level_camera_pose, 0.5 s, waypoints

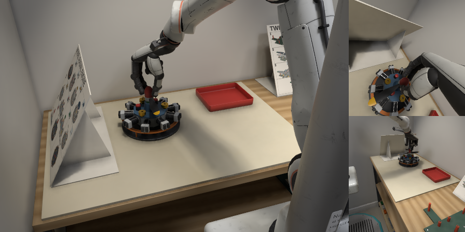R -95 476 964, -1 100 0, -78 -1 62, 26, tips 21 42 176, 34 89 178, 9 88 178, -14 57 94, -30 55 84. Base. Camera 628, -1 52 86, 100 2 0
R476619491499600500422499562026t500500500i500500500m500500500r500500500l500500500 B500500500

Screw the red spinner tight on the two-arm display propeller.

R476619491500600500427500568007t503532490i497485495m499487493r500500493l501501493
